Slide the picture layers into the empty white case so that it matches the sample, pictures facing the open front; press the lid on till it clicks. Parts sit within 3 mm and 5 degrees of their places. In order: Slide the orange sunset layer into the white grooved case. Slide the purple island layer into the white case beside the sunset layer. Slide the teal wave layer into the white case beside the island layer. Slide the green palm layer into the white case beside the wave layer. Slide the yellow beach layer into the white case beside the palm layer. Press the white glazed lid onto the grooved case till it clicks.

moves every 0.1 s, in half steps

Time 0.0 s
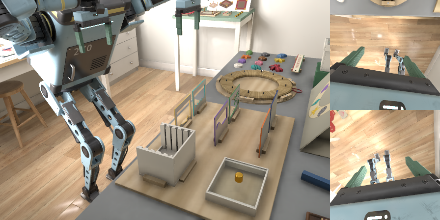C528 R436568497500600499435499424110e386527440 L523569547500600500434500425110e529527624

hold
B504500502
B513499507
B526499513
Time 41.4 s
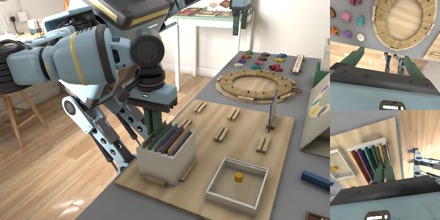C528 R490594393500600500412500548007e413548393 L575569536500600500451500413110e564527612

R506450496
R536462481e543476497
R570486463
R591498450
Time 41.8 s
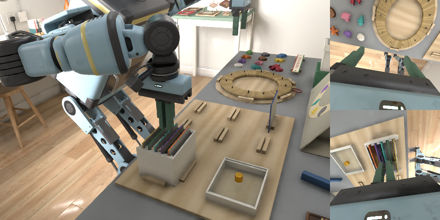C528 R501588388500600500412500548007e422544392 L575569537500600500451500413110e564527612

R594500449500498500500
R594500449
R594500449
R588502451
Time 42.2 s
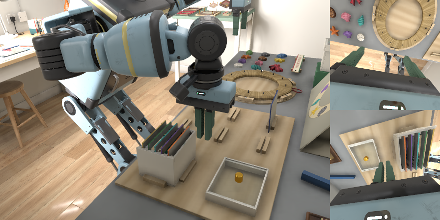C528 R522588377500600501412499547007e444542394 L575569536500600500451500413110e564527612

R582500455
R574500460
R565500465
R543502477
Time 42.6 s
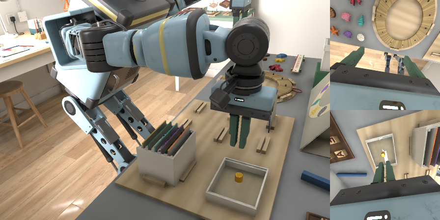C528 R537587369500600501412499547007e466541401 L575569536500600500451500413110e564527612

R517502490
hold
hold
R500504500500500500535
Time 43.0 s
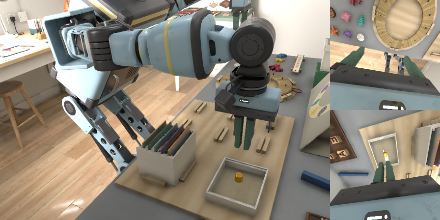C528 R538588368500600500412500547007e470542403 L575569536500600500451500413110e564527612

R500524500
R500546500
R498558499
R498558499e494520493
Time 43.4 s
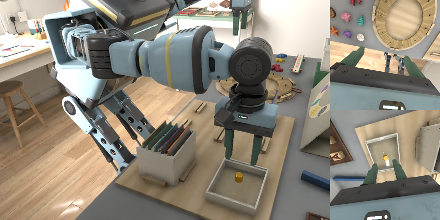C528 R538598368500600500412500547042e468545402 L575569536500600500451500413110e564527612

R500552500
R499542502
R500534500
R500528500
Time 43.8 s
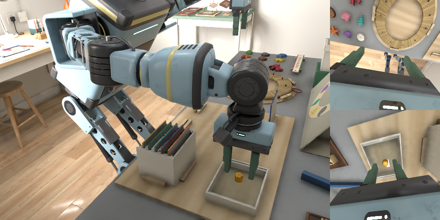C528 R538606368500600500412500547042e468549401 L575569536500600500451500413110e564527612

R500528500
R498526499
R500516500
hold
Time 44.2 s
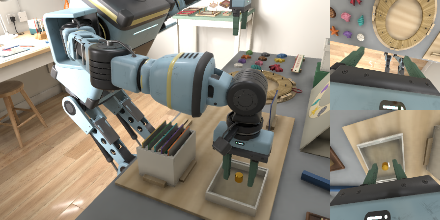C528 R537611368500600500412500547042e468552401 L575569536500600500451500413110e564527612

R500500500
hold
R500500500500500500460
R500500500500500500460
R500500500500500500460
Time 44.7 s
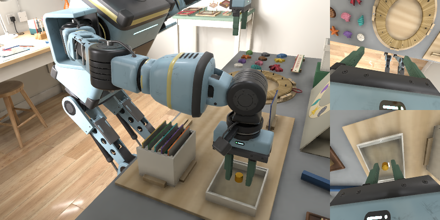C528 R537611368500600500412500547027e468552401 L575569536500600500451500413110e564527612

hold
hold
hold
R500494500
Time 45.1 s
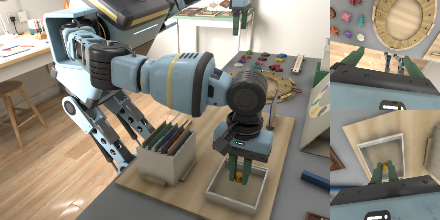C528 R537611368500600500412500547016e468552401 L575569536500600500451500413110e564527612

R500470500
R497440501
R479420513
R459416524499500502500
